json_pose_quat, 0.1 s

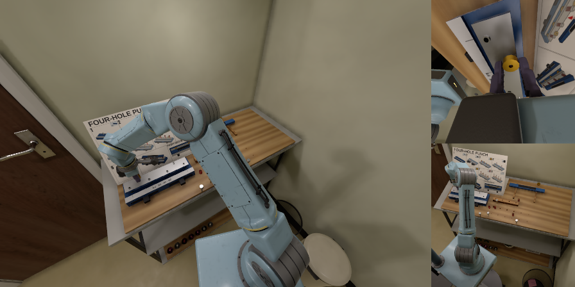R 426 416 86, 0 0 -100, 95 30 0, 25. Head -12 45. Camera 19 168 641, 69 -14 -71, -20 -98 0
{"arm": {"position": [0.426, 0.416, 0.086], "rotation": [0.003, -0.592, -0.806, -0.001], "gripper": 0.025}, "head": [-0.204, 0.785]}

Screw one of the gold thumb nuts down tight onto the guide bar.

{"arm": {"position": [0.427, 0.423, 0.085], "rotation": [0.002, -0.764, -0.645, -0.001], "gripper": 0.000}, "head": [-0.202, 0.786]}
